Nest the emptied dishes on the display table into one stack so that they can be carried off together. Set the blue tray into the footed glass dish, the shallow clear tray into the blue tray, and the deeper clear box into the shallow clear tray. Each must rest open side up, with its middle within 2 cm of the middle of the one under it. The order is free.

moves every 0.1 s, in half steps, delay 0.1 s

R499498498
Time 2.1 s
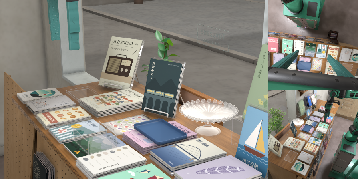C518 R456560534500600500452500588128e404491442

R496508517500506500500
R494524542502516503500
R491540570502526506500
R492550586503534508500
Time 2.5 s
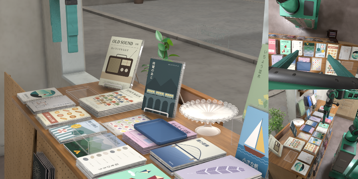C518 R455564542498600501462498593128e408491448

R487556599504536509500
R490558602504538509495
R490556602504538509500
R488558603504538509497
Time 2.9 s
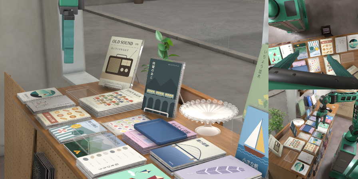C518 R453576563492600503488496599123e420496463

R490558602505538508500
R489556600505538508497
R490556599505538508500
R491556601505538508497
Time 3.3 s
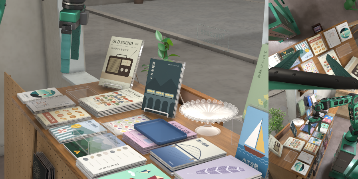C518 R451589584487599508517494598117e430504479

R490556602504538507500
R490556602504538507496
R488556603505538508500
R491556601505538508500
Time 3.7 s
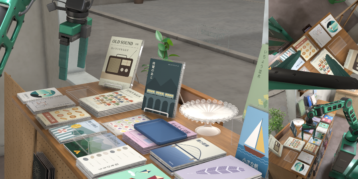C518 R449601606484598515543494590110e436515495

R491556601505536508500
R491556601504536507500
R491554601504538507500
R488556603505538508500
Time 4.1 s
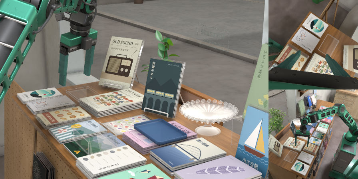C518 R447613627483596521566496575110e438530512

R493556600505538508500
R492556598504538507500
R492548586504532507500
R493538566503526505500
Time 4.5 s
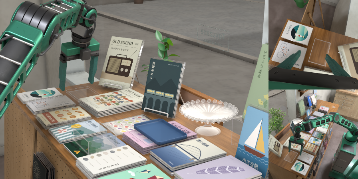C518 R446624647483595527584499555110e434550528

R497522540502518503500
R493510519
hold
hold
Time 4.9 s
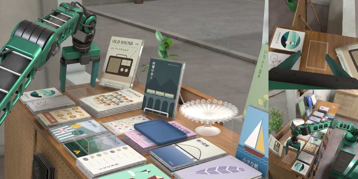C518 R446628653484594529588500548110e431558533

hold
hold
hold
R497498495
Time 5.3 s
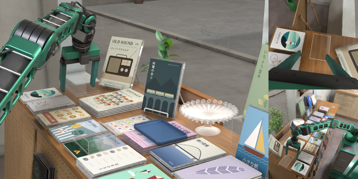C518 R446627653484594529588500548110e431557533

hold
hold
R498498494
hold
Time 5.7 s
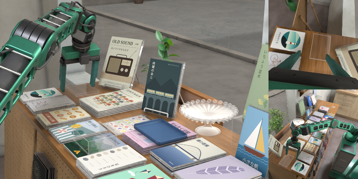C518 R446627653484594529588500548110e431557533

R497498499503500501497
R503500519512502507500
R509498537521502510500
R515496545526502514500
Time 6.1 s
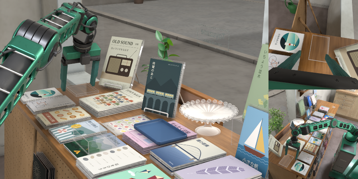C518 R447627657481591536588500547107e435558532

R509494544525502513500
R505510533515502509500
R491520520
R488522510503500501497
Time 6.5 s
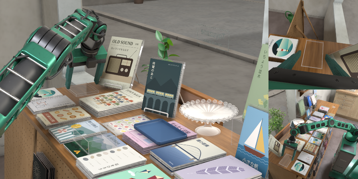C518 R448629665475585546588500547107e440563533

R491516504
hold
hold
R497498495
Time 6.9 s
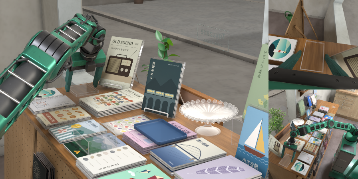C518 R447631666475585547588500547104e440565533

R497500495
hold
hold
R497498495500500500495
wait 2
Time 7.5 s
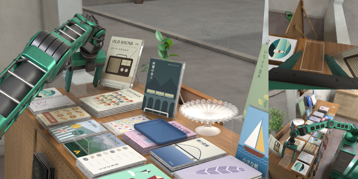C518 R447631666475585547588500547104e440565533

hold
R498500494500502500495
hold
R497498495500500500495
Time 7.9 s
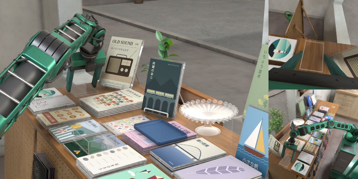C518 R447632666476585547589500546095e440565533

hold
hold
R499480491
R502452484500500500495
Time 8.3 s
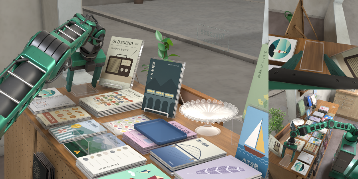C518 R447631666475585546588500547094e439565533

R511428469
R521420451
R533432429
R540458410
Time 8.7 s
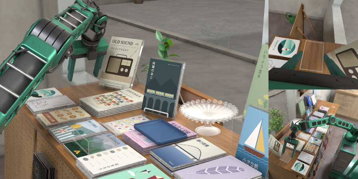C518 R452616657476585547589499546093e445551524

R543484401e581442412
R544492395
R544496395
R545496397
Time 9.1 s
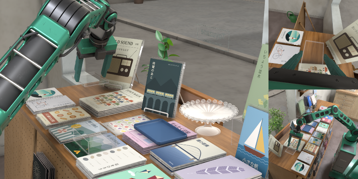C518 R462614637476585547589499546093e459535503

R546496399
R550498396
R550498401
R551498403
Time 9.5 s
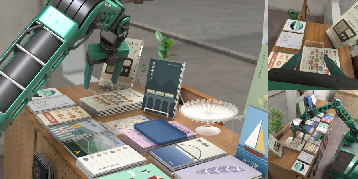C518 R472614616476585547589500547093e468527484

R553496401
R555496400
R556496402
R557498404
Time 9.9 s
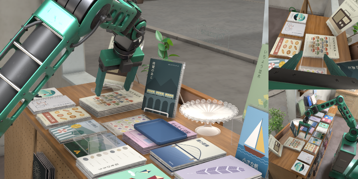C518 R484614596476585547589500547093e472522467

R558498405
R557498408
R559496407
R564496404
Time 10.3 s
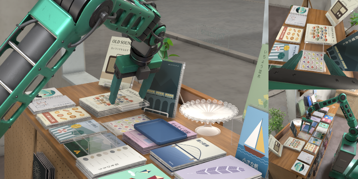C518 R497614576476585547589500546093e473519452

R563496409
R564496407
R562498408
R562498408
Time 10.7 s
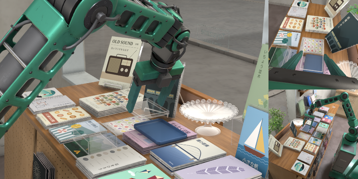C518 R511614557476585547589500547093e474518440

R553498420500498500500
R543496437
R526496459
R511496481
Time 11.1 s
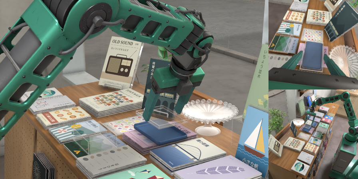C518 R521614544475585546588500547093e475518433

hold
hold
hold
hold
hold
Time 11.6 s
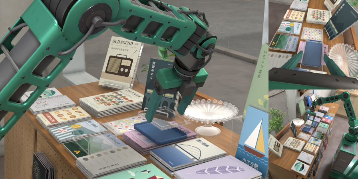C518 R521614544475585546588500547093e475518433

R497496499
hold
R497496499
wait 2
R493510512502500496500
R488524522504500495500
R486532526503500493500
R489530519
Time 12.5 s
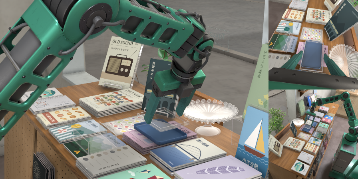C518 R520618547477585547588498547093e476519435

R493526512501498497500
R497524502
R495512496
R491502494
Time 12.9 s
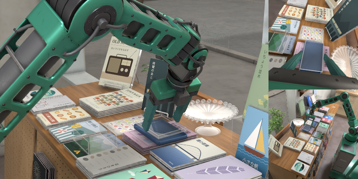C518 R519623549478585547588496548093e477520437

R491498494498502504500
R493500497495500508500
R496502498497500507500
R495504496499500503510
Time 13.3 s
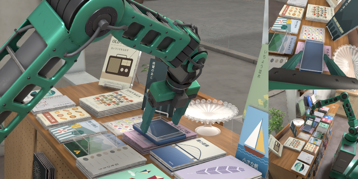C518 R518624549475585546588499548093e478521437

R495504496498500501509
R495504496498500501500
hold
hold
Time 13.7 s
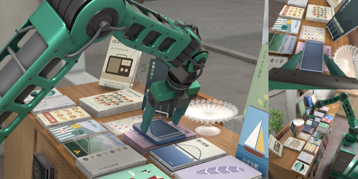C518 R517624548476585546588499548103e478521437

hold
hold
hold
R498494501503500498500
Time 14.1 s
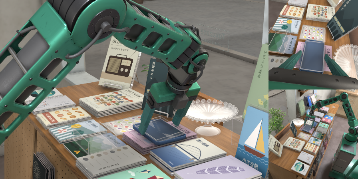C518 R517625548475585546588500548102e478521437

R499494503506500494495
R498494501
hold
hold
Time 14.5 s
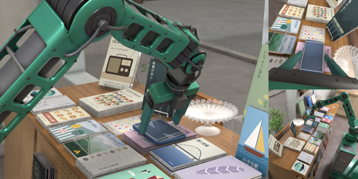C518 R517624549477585548588497548097e477520436

R499496498502500499495
hold
R497498499500500500495
R497498499
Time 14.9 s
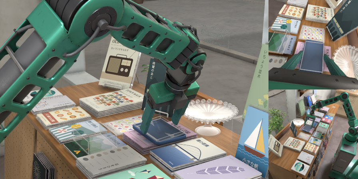C518 R517624549478585548588496548094e477520436

R499496498500500500495
R499494498498500501500
R500490500498500504500
R497490499498500504500
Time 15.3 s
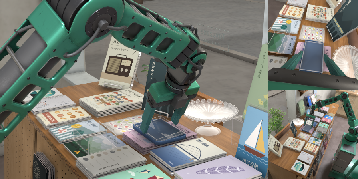C518 R517624549476585547588498548093e477520437

R496494498499500503500
R493498497497500507500
R495502496495500510500
R496502498
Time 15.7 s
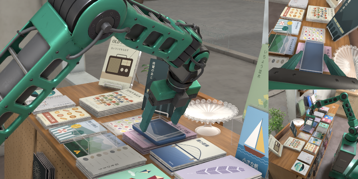C518 R517624549472585545588503548093e479522438

R495502496500500500510
R495504496500500500509
hold
hold
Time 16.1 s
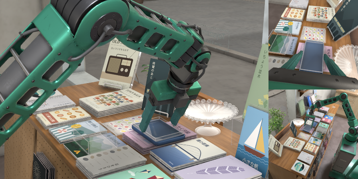C518 R517624548472585545588504548104e479522438

hold
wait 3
R496468498498500497500
R490440495494500494500
R465428489486500490500
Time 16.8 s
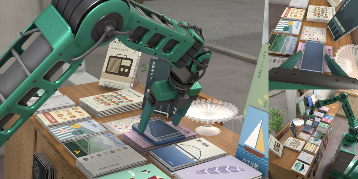C518 R516621548473586544588503548102e476519438

R441438483477500486505
R414458477472500482500
R403486472472500482508
R397498469472500482500
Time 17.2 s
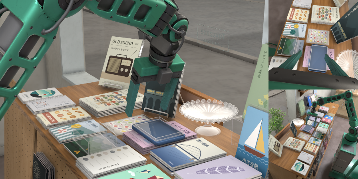C518 R503611544482594529588502547102e456505443

R398502471472500482500
R398500471473500484500
R403500472474500486500
R418500477478500488500
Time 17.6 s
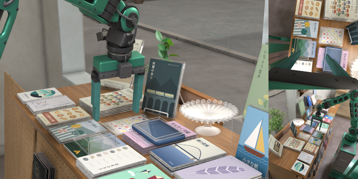C518 R482612539494599511588500547110e436497448

R436500482482500490500
R465498487490500495500
R485496495496498498500
R498498497
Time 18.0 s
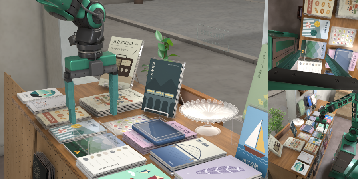C518 R472612535501600500588499547110e430495451

hold
hold
hold
R498522501500500500495
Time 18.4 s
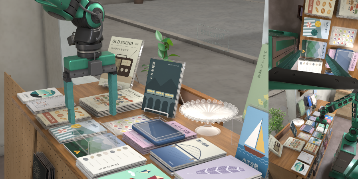C518 R472612536500600500588500547110e430496451

R499546506
R500560504
R498556501
R497546499
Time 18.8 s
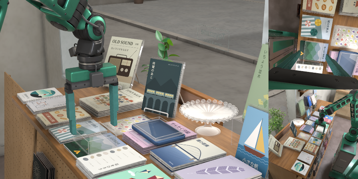C518 R472623536500600499588500547105e437498455

R497532499502500499496
R497514499
hold
hold
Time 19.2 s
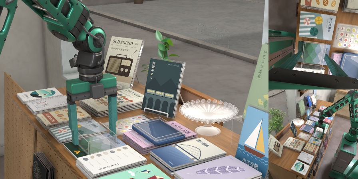C518 R472628537501600500588500547101e439499456

R499498498
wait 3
R499498498
hold
hold
R497496499500500500495
hold
hold
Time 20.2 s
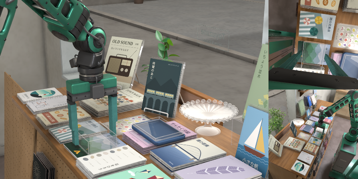C518 R472628537500600500588500547101e439499456

R499498498
R499498498500500500495
R499498498500500500495
R497498499500500500495
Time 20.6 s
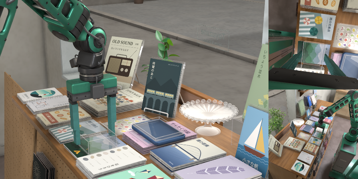C518 R472628537500600500588500547091e439500456

R497498499500500500495
R497496499500500500495
R498496497500500500495
hold
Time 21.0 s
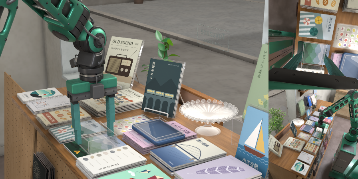C518 R472628537500600500588500547086e440500456

R499498498500500500495
R497482499
R499454498
R511428502
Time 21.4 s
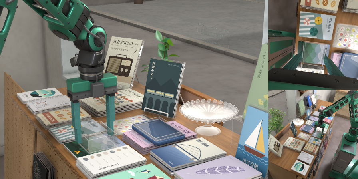C518 R472624536500600499588500547086e437498455

R533418510
R557432515
R585456521
R599484524
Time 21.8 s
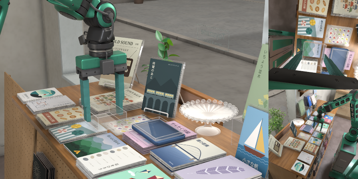C518 R484611540500600500588500547086e438499456

R601496528502498499500
R604498528
R599498524
R591498522
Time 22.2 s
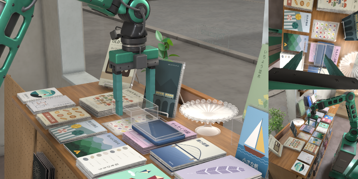C518 R506610546500600500588500548086e449506466

R571500518
R545498511
hold
R502496499
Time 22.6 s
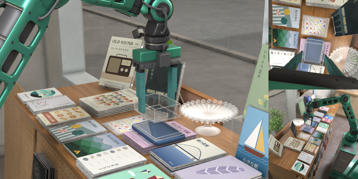C518 R517611549500600500588500548086e454511472

R497496499
hold
R497506499
R497520499
R497532499
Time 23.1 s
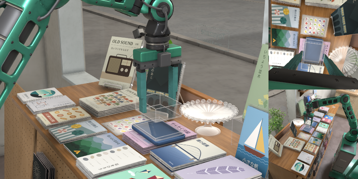C518 R517612549500600500588500548086e454512472

R496534500
R496532498
R496524498
R497524499
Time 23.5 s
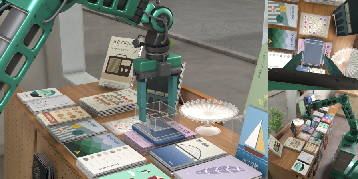C518 R516619549500600500588500548086e457513472

R497526499
R499522498
R498512497
R496504498500500500523
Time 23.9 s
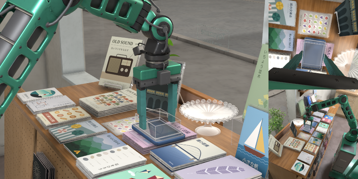C518 R516624549500600500588500548086e459514472

hold
R497498499
R499498498
hold
